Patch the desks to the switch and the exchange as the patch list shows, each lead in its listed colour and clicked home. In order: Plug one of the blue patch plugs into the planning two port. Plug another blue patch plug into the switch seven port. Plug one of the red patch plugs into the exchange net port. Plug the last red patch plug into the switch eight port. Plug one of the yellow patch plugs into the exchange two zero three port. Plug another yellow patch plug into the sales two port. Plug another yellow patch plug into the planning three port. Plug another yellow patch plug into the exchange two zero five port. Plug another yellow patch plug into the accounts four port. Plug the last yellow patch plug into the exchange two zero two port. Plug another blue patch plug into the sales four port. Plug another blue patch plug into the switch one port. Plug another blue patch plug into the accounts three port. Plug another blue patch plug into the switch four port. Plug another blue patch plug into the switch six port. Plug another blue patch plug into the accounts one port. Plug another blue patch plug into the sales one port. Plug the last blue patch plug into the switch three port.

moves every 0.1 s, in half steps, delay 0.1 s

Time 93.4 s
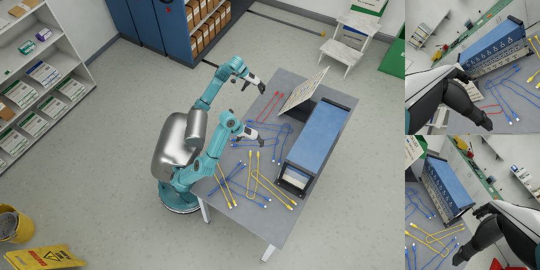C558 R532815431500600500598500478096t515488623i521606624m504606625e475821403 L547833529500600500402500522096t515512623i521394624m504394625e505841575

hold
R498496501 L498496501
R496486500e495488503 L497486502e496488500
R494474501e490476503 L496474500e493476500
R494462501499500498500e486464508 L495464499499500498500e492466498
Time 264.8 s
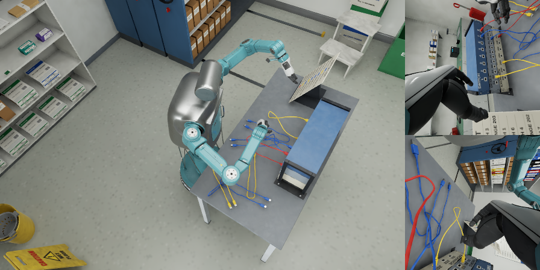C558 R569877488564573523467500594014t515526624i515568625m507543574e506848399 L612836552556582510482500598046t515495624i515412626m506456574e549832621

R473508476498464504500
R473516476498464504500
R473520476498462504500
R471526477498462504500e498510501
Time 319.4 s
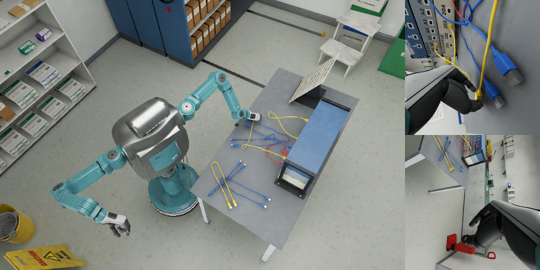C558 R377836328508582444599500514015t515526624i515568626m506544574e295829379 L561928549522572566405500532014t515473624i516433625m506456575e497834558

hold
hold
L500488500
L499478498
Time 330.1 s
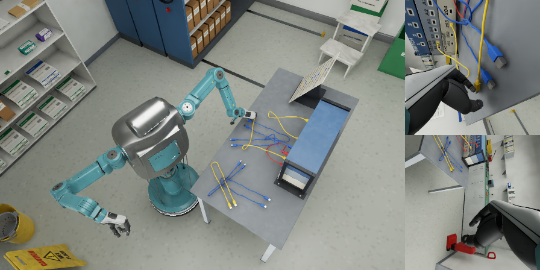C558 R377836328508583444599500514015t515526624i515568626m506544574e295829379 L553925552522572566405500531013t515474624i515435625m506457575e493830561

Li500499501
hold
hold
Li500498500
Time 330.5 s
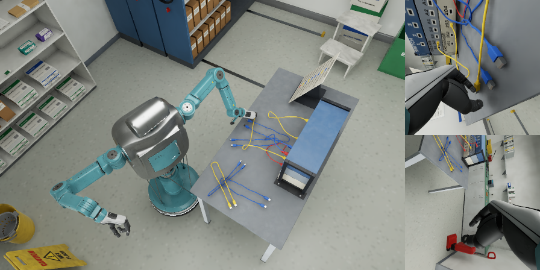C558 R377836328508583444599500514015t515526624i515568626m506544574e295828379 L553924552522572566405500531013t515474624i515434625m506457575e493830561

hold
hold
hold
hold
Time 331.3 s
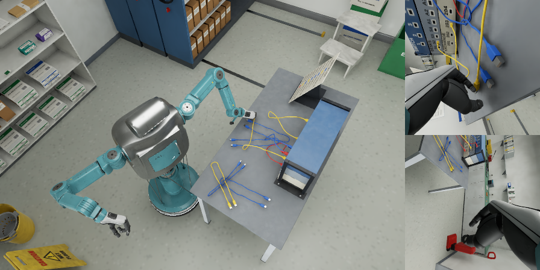C558 R377836328508583444599500514015t515526624i515568626m506544574e295829379 L552925552522572566405500531014t515474624i516433626m506456575e492830561

L497502502
L497500502i499500500
L496500500
L496502500i499501499
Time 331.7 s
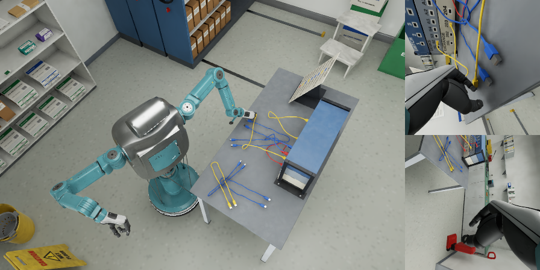C558 R377836328508583444599500514015t515526624i515568626m506544574e295829379 L551925553522572566405500531014t515473624i515432626m506456575e492829561

L494502501
hold
hold
L498502501
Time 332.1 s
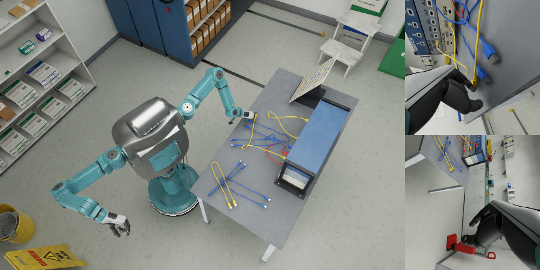C558 R377836328508582444599500514015t515526624i515568626m506544574e295828379 L550925553522572566405500531014t515473624i515433625m506456575e492829562

hold
L500500500
L500496500
L500486500
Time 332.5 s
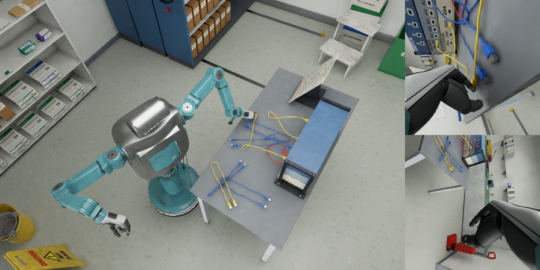C558 R377836328508583444599500514015t515526624i515568626m506544574e295828379 L550925553522572566405500531014t515473624i515433625m506456575e492829562

L502476499
L508474498
L518480495
L546494483503488501500
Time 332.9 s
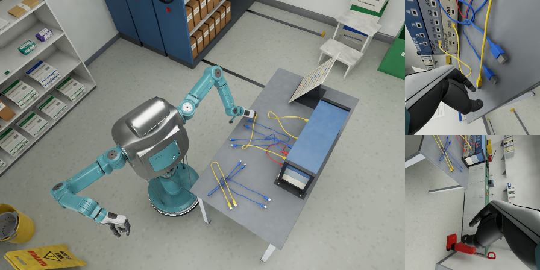C558 R377836328508582444599500514015t515526624i515568626m506544574e295828379 L552921552521572566405500531014t515473624i515433625m506456575e490827563

L567506473502478499500
L552508477502484499500
L520502491502494499500
hold
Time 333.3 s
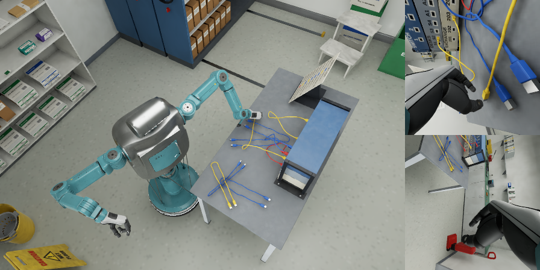C558 R377836328508583444599500514015t515526624i515568626m506544574e295829379 L561922549514571569402499521014t515473624i515433625m506456575e498831557

hold
L500512500
L498522501
L498524501501500497500
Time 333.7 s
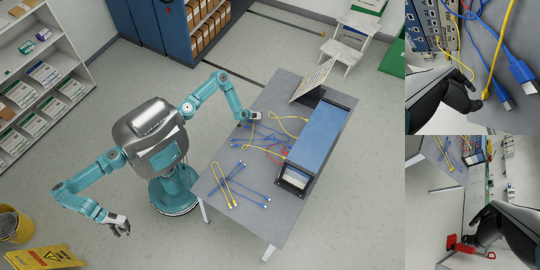C558 R377836328508583444599500514015t515526624i515568626m506544574e295829379 L561924549515570569402500521014t515473624i515433625m506456575e499832556

L497522499
L499518498500500500500
L500516500
hold
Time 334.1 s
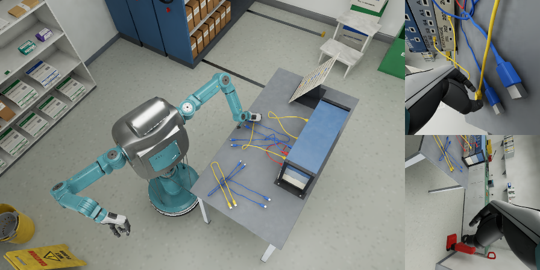C558 R377836328508583444599500514015t515526624i515568626m506544574e295828379 L561928549515570570402500521014t515473624i515433625m506456575e502833553

L500504500
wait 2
Lt500498500i500501500
Lt500496500i500503500
hold
Lt500496500i500503500
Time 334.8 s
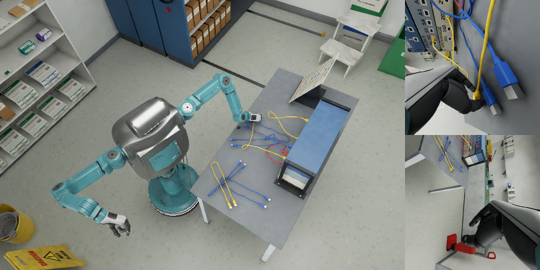C558 R377836328508583444599500514015t515526624i515568626m506544574e295828379 L561928549515570570402500521011t515471624i515434625m506457575e502834553

Lt500496500i500504500
hold
Lt500497500i500504500
Lt500496500i500504500
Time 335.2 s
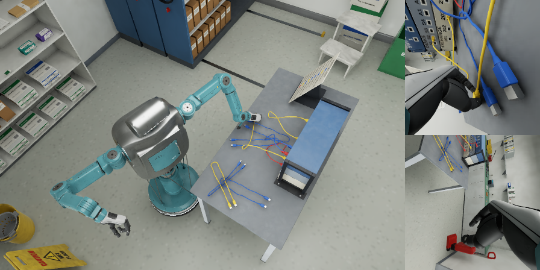C558 R377836328508583444599500514015t515526624i515568626m506544574e295828379 L561928549515570570402500521005t515467624i515438625m506457575e502834553

Li500504500
Lt500498500i500502500
Lt501491497i501509497m500500498
Lt502481493i503519492m500500497
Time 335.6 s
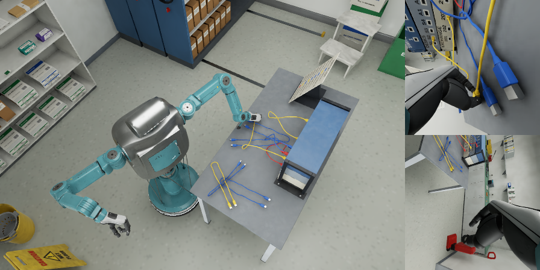C558 R377836328508583444599500514015t515526624i515568626m506544574e295828379 L561928549515570570402500521002t515466625i516440626m506457575e502834553

Lt503473488i505526487
Lt502481493i503519492m500500497
Lt501489496i502511496m500500497
Lt501490496i502510496m500500497
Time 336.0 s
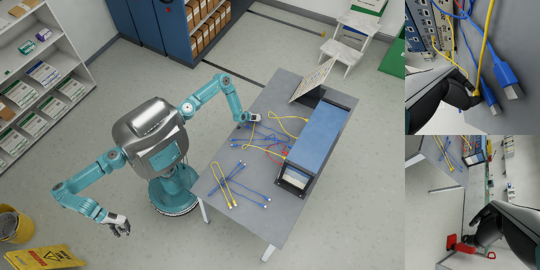C558 R377836328508583444599500514015t515526624i515568626m506544574e295828379 L561928549515570570402500521000t515464624i516442625m506456571e502834553

Lm500500497
Lm500500497
hold
Lm500500497
L500496500
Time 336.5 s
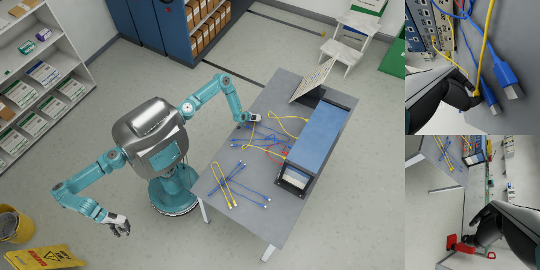C558 R377836328508583444599500514015t515526624i515568626m506544574e295828379 L561928549515570570402500521001t515464623i516442625m507456567e502834553

L499478498
L498458497m500500497
L499440494
L499432491503502501500
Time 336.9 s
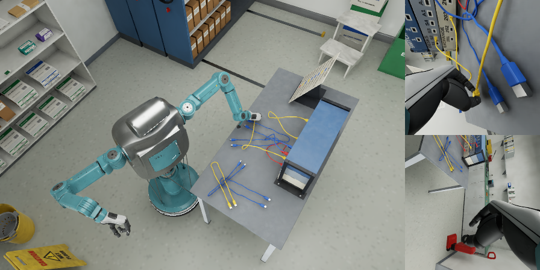C558 R377836328508582444599500514015t515526624i515568626m506544574e295828379 L561922548515570569402500521001t515464623i516442625m507456564e498831557

L499432482510510506500
L497438474518518511500t502487496i502513496m500499500
L495450471521524513500t502484494i502516494
L495464471524526514500t502486495i502514495
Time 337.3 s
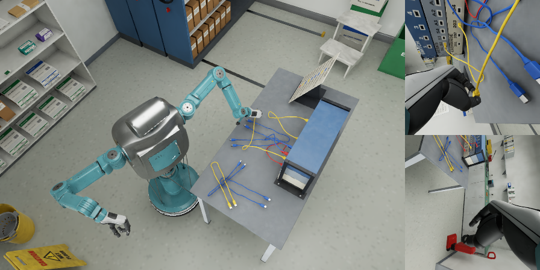C558 R377836328508582444599500514015t515526624i515568626m506544574e295828379 L560908544518565574405493530001t515464623i516442625m507456563e493826560

L496476470524526514500t502490497i502511496
L495482468524524514500
L494486466524524514500
L494490466526526513500
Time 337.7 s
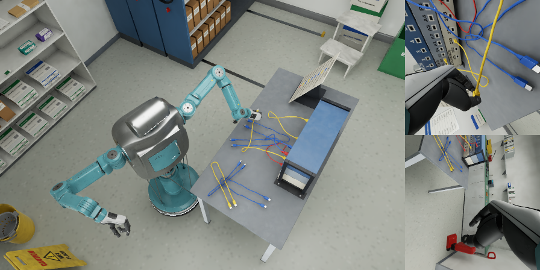C558 R377836328508582444599500514015t515526624i515568626m506544574e295828379 L559902538527554580413477544001t516465624i517442625m507455563e495825559

L495492468525526511500
L494492466523524512500
L494494469523524512500
L494494469525526511500
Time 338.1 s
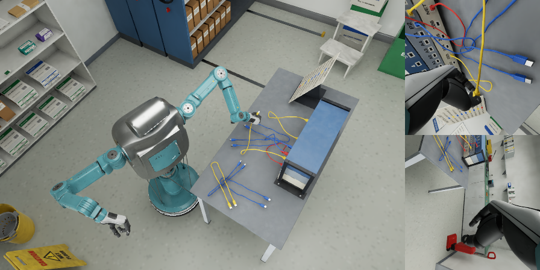C558 R377836328508582444599500514015t515526624i515568626m506544574e295828379 L559900531538542583426461554001t516465624i517442625m507455563e498826556

L495494471525526511500
L495494471525524511500
L493494472525524511500
L494494473525526511500
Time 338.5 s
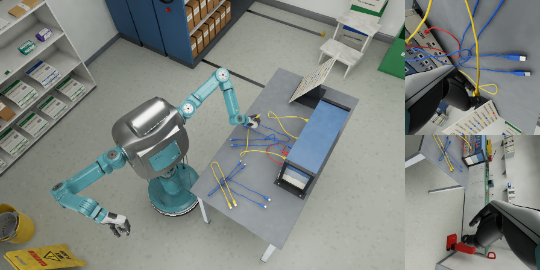C558 R377836328508582444599500514015t515526624i515568626m506544574e295828379 L558898524550530581440445558001t516465624i517442625m507455563e501827554

L494494473525526511500
L496492472527524510500
L494492473527524510500
L493492472526526508500
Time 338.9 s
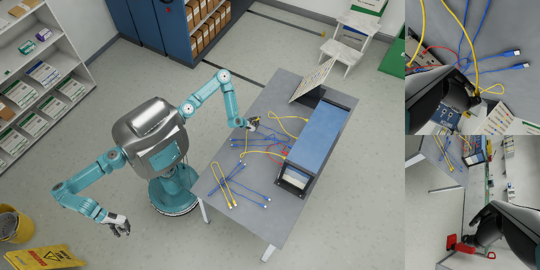C558 R377836328508582444599500514015t515526624i515568626m506544574e295829379 L557896518563520575456430556001t516465624i517442625m507455563e503828552

L493492472526526508500
L494492473526524508500
L496492472526524508500
L496494472526526508500
